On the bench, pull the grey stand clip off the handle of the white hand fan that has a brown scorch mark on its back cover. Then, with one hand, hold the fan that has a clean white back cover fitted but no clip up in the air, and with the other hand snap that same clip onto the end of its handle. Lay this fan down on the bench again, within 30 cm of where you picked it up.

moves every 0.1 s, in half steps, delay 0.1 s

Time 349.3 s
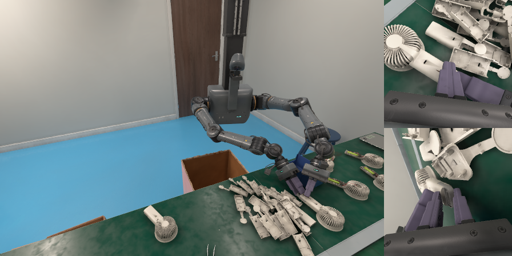C529 R619670396535552422477585547022e534648498 L620666389457574449425502566000e658610503

R508462494494500494507 L499554510
R507462496
R507462496491500494500
hold
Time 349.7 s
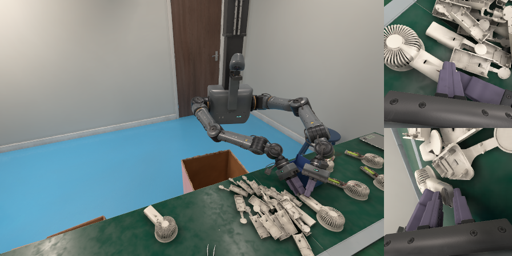C529 R619670395535553423477585547022e534648498 L620666389457574448424502566000e658610503

R507464496
hold
hold
R507460496
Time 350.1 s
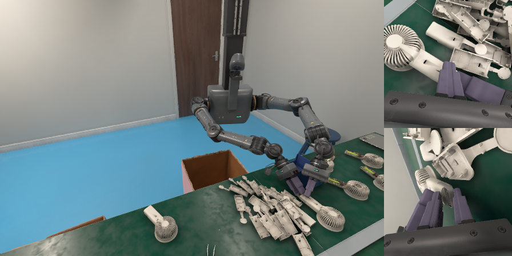C529 R619670395536552422477585547023e534648498 L620666389457574448424502565000e658610503

hold
R508458494
hold
hold
